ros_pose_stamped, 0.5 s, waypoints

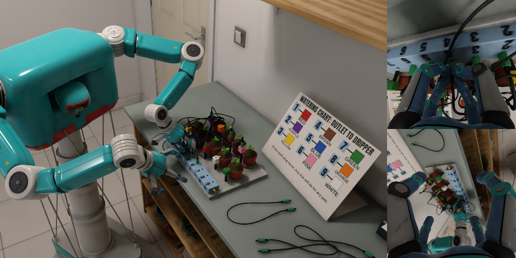R 564 -39 249, 13 63 -76, -99 6 -12, 100, tips 0 -57 124, 57 0 123, 0 57 123, -57 0 123. L 400 267 74, 35 40 -85, -93 2 -38, 5, tips 0 10 119, 9 0 119, 0 -8 119, -9 0 119. Base. Camera 1094 -652 1003, -47 66 -59, 81 58 0
right_pose: {position: {x: 0.5636, y: -0.0385, z: 0.2486}, orientation: {x: -0.658, y: 0.670, z: 0.191, w: 0.286}}
right_gripper: {position: 0.1001}
right_thumb: {thumb_x: 0.0000, thumb_y: -0.0570, thumb_z: 0.1235}
right_index: {index_x: 0.0566, index_y: 0.0000, index_z: 0.1234}
right_middle: {middle_x: 0.0000, middle_y: 0.0566, middle_z: 0.1234}
right_ring: {ring_x: -0.0566, ring_y: 0.0000, ring_z: 0.1234}
left_pose: {position: {x: 0.3999, y: 0.2668, z: 0.0741}, orientation: {x: -0.701, y: 0.657, z: 0.010, w: 0.277}}
left_gripper: {position: 0.0048}
left_thumb: {thumb_x: 0.0000, thumb_y: 0.0098, thumb_z: 0.1193}
left_index: {index_x: 0.0090, index_y: 0.0000, index_z: 0.1192}
left_middle: {middle_x: 0.0000, middle_y: -0.0084, middle_z: 0.1186}
left_ring: {ring_x: -0.0090, ring_y: 0.0000, ring_z: 0.1186}
base: {forward: 0.0000, left: 0.0000, turn_left: 0.000}

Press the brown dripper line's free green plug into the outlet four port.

right_pose: {position: {x: 0.5638, y: -0.0383, z: 0.2485}, orientation: {x: -0.657, y: 0.671, z: 0.191, w: 0.286}}
right_gripper: {position: 0.1007}
right_thumb: {thumb_x: 0.0000, thumb_y: -0.0571, thumb_z: 0.1235}
right_index: {index_x: 0.0569, index_y: 0.0000, index_z: 0.1234}
right_middle: {middle_x: 0.0000, middle_y: 0.0569, middle_z: 0.1234}
right_ring: {ring_x: -0.0569, ring_y: 0.0000, ring_z: 0.1234}
left_pose: {position: {x: 0.3997, y: 0.2665, z: 0.0581}, orientation: {x: -0.701, y: 0.658, z: 0.011, w: 0.275}}
left_gripper: {position: 0.0000}
left_thumb: {thumb_x: 0.0000, thumb_y: -0.0037, thumb_z: 0.1103}
left_index: {index_x: -0.0112, index_y: 0.0000, index_z: 0.1040}
left_middle: {middle_x: 0.0000, middle_y: 0.0111, middle_z: 0.1043}
left_ring: {ring_x: 0.0109, ring_y: 0.0000, ring_z: 0.1045}
base: {forward: 0.0001, left: 0.0001, turn_left: 0.000}
